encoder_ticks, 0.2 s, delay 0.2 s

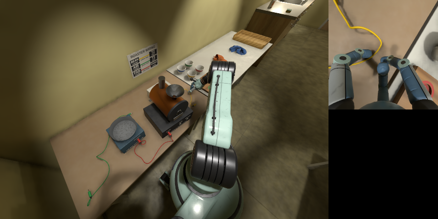R joints 61 69 61 51 49 -13, 407 -538 24, 50 12 -86, 14 -99 -6, 23, tips 0 -37 143, 1 1 142, 18 -10 95. Torso joints 281. Base. Camera 25 160 772, 42 -40 -82, -68 -73 0
2738,2838,2738,2632,2611,1900,23,0,-37,143,1,1,142,18,-10,95,281,0,0,2048

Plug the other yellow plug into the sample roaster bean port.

2754,2756,2829,2669,2602,1893,23,0,-36,141,1,0,142,18,-11,95,281,0,0,2048
